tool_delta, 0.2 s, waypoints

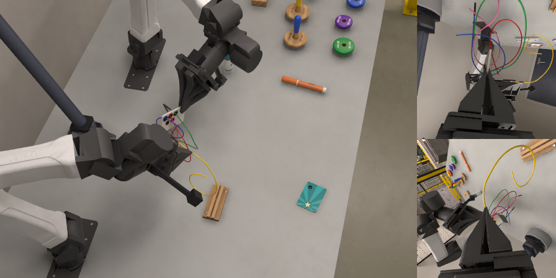R -85 1060 702, 39 61 69, -42 78 -46, 0. L -101 1101 851, -63 38 -68, 72 -6 -70, 2. Camera 1278, -3 82 57, 100 4 0

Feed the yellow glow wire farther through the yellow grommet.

R501500499500500500500 L501501500500501501498
